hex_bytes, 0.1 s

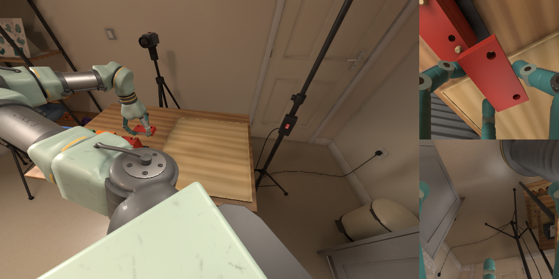R 380 281 -119, 0 100 0, -57 0 82, 142, tips 0 -82 147, 71 41 147, -71 41 147. L -303 421 479, 0 100 1, 14 -1 99, 59, tips 0 39 147, 31 -19 147, -31 -19 146. Base. Head 55 45. Camera 576, 0 71 71, 100 0 0

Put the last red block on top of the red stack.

8008008008008008000008008008008008008008008008008D478B817800800800B12800800800800800800800800800800800800800800
